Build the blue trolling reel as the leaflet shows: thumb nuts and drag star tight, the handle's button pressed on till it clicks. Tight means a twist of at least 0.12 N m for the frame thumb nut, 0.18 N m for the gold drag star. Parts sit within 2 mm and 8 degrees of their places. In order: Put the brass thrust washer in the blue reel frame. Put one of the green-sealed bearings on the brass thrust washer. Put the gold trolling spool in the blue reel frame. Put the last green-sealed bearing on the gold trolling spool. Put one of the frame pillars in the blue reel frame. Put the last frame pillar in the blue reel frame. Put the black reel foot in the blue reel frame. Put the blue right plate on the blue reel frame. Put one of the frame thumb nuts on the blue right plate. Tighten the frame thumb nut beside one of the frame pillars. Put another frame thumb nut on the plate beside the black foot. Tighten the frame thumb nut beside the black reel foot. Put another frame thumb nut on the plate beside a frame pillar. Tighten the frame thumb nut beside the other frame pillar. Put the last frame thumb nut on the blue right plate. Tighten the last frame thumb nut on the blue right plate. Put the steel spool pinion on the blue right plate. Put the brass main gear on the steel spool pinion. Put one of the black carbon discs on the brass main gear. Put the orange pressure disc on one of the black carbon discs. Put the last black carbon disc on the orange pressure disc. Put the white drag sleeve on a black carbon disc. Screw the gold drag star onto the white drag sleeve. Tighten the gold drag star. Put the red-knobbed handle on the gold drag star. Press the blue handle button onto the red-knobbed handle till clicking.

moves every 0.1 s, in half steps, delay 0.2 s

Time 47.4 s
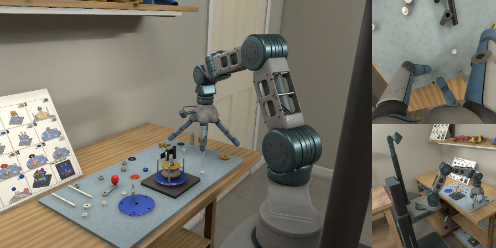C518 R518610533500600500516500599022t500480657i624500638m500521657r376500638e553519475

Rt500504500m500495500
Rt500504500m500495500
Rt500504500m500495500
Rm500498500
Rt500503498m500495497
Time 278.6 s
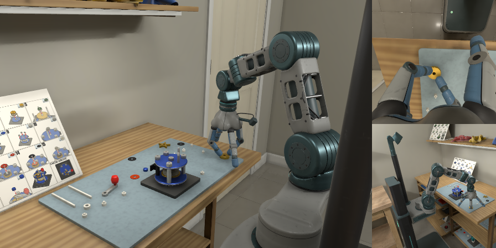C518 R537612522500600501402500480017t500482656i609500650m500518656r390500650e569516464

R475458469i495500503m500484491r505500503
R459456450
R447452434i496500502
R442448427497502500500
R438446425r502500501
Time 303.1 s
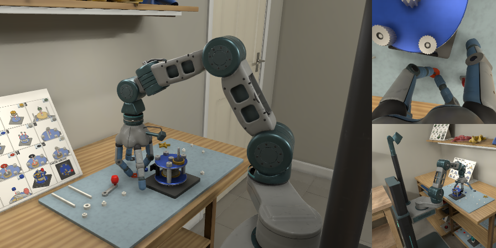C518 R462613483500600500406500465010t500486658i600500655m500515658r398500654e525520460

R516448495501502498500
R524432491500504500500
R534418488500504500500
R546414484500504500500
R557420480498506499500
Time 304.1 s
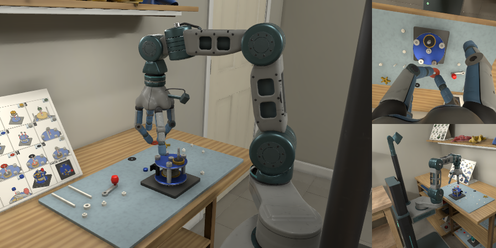C518 R481582476499600501404500471010t500486658i597500656m500515658r403500656e549511451

R546510484
R523528492500502497500
R510528497
R504518498
hold
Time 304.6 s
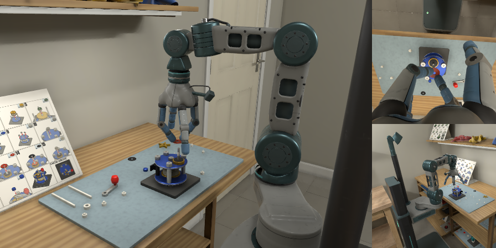C518 R496580471500600501403500477010t500486658i597500656m500515658r403500656e564510447

hold
hold
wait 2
R499502502
R499506502
R500508500
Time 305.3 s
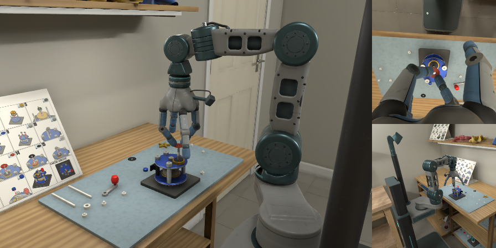C518 R496582471500600500403500477010t500486658i597500656m500515658r403500656e564510447

R500508500499500502500
R500508500
R502508501
R500504500
hold
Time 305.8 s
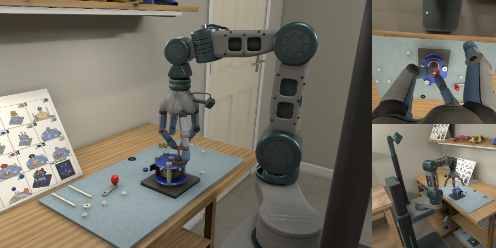C518 R496584471500600500403500477010t500486658i597500656m500515658r403500656e564510447

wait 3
R500506500
R500512500
R500514500
R500512500
R500508500
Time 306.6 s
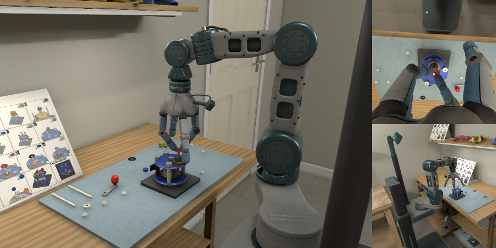C518 R496586471500600500403500477010t500486658i597500656m500515658r403500656e564510447

R500506500
hold
hold
hold
hold
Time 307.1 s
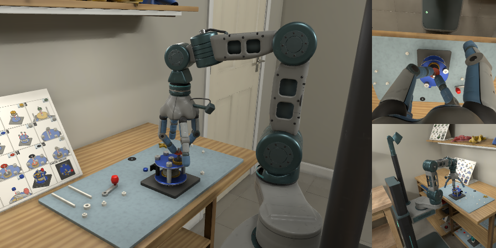C518 R496588471500600500403500477010t500486658i597500656m500515658r403500656e563510447

hold
R500508500
R500516500
R500520500
R500518500
R500518500
R497518500
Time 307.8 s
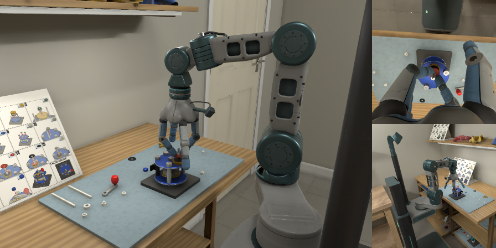C518 R497591471499600500403499477010t500486657i597500656m500515658r403500656e563510447

Rt500507496i507500496m500489493r493500497
Rt500500498i517500490m500498497r485500492
Rt500495500i520500488m500504500r480500488
R500500500t500495500i519500487m500506500r482500488
Ri513500490m500506501r486500489
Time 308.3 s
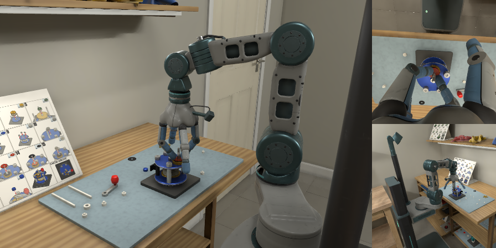C518 R496593471500600500403500477010t500485657i606500651m500514657r394500651e562510448

Ri508500493r491500492
Rm500501500
hold
Rr499500499
hold
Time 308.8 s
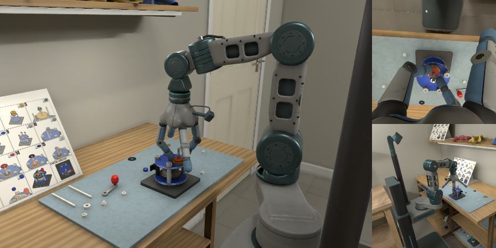C518 R496593471500600500403499477021t500480657i623500639m500520657r377500638e562510448

hold
R500476500
R498452503t500494500m500506500
R485432517500506500500e492500507
R469432532501512498500e471500516
R451468553500520500500
R436512567500524500500
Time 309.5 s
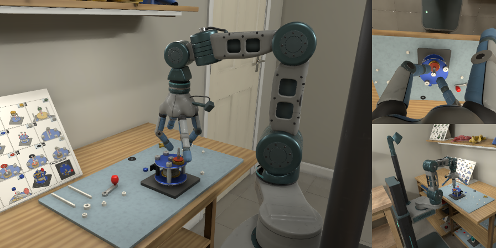C518 R495584472499600500402499479028t500476657i624500638m500523657r376500638e563510448

R429538577500528500500
R429544577500528500500
R430544575502528501500
R430546575502528501500
R430546575502528501500
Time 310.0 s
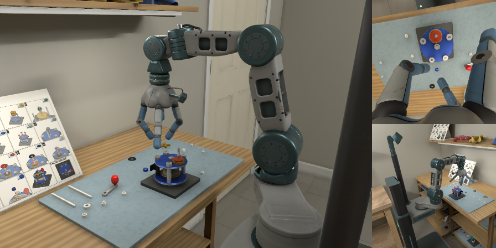C518 R480585489500600499400500500032t500474657i624500638m500526657r376500638e543513457

R430546575502528501500
R431546574502526501500
R435546569502524501500
R452548552503518502500
R470548530503512502500
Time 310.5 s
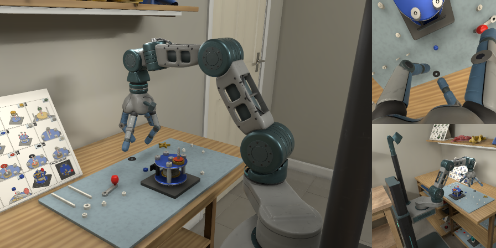C518 R462597508500600499403501525032t500474657i624500638m500526657r376500638e521523469

R488540513e488524513
R495530504502502501500
R499516502
hold
hold
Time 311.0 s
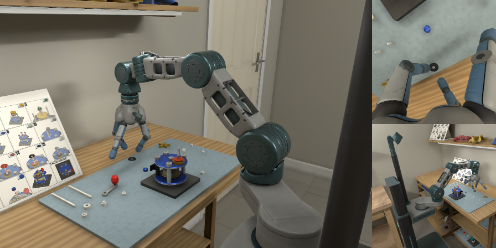C518 R454608516500600500406500534032t500474657i624500638m500526657r376500638e513531475

hold
hold
R501518498
R503536500
R503536500
R501526498
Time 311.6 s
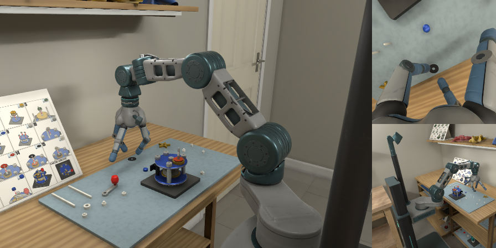C518 R454611516500600500406500534032t500474657i624500638m500526657r376500638e513531475

R500514497
hold
R499502502
hold
R499502502500500500500
hold
Rt500499501
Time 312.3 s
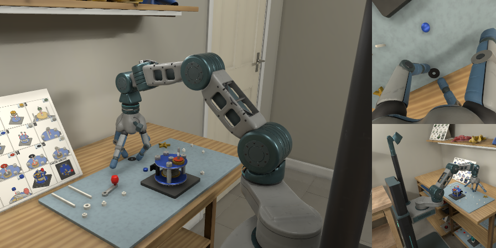C518 R455615516500600500406500534032t500474657i624500638m500526657r376500638e512533476

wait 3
R500502500t500505500m500496500
hold
Rt500505500m500496500
Rt500506499m500496500
R496502502t500506499m500496500
Rt500506499m500496500
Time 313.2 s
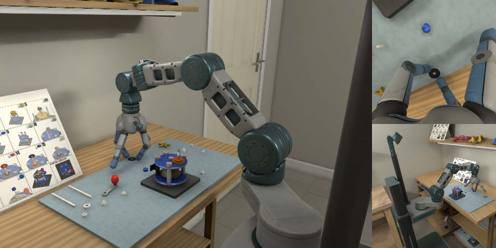C518 R455615516500600500406500534026t500477658i624500638m500522657r376500638e512533476

Rt500505500m500496500
Rt500505500m500496500
Rt500505500m500495500
Rt500505500m500495500
Rt500505500m500495500
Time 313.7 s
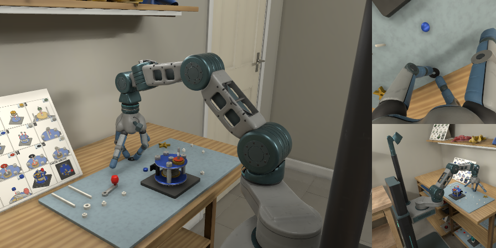C518 R455615516500600500406500534014t500484658i624500638m500517657r376500638e512533476

Rt500503498m500496498r501500501
Rt500506496i498500502m500490494r504500504
Rt500510494i494500506m500485491r507500506
Rt500511494i493500506m500485491
R500502500i492500506r507500505
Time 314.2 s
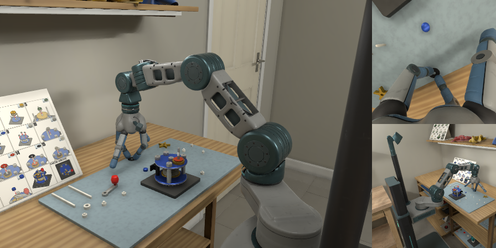C518 R455615516500600500406500534010t500486658i623500639m500515658r378500640e512533476

Ri493500506r507500505
Ri493500505r507500505
Ri493500505r507500505
Ri494500504r507500505
R500500500i494500504r507500504
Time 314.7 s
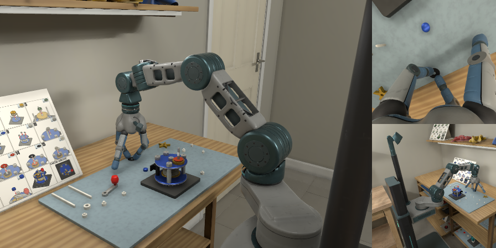C518 R455615516500600500406500534010t500486658i612500648m500515658r388500647e512533476

R500494500i495500503r507500504
R500488500r507500504
R500482500r507500504
R501476498i498500501r506500503
R505470494500498500500
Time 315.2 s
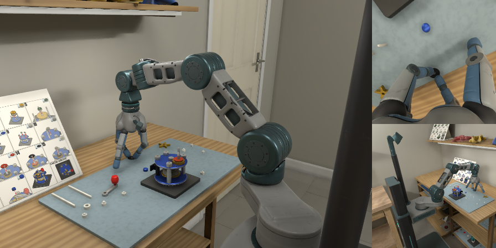C518 R455613516500600500406500534010t500486658i605500653m500516658r398500654e512532476

R516462482500494500500i498500501
R533456465500488500500
R548450448500484500500i498500501
R558446438498480499500
R561446433500478497500
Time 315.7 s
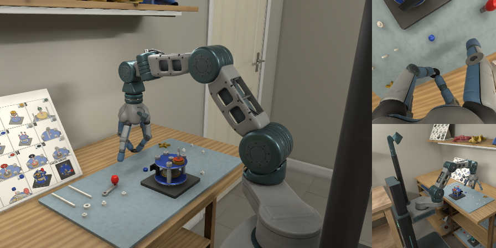C518 R459604511499600500404499528010t500486658i603500654m500516658r403500656e517527472

R562446432500476497500i498500501
R564444430498476499500
R565444431498478499500
R565446431498478499500
R564450430498476499500
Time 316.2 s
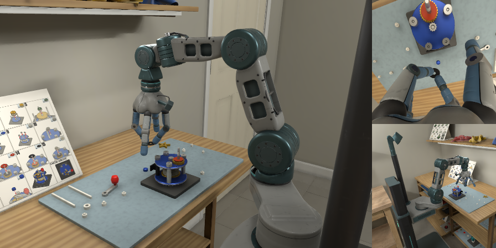C518 R476590493499600501400499508010t500486658i601500655m500516658r403500656e537515460

R564454430497476498500
R564458430497476498500
R554476440498480499500
R539504457498486499500
R522522477
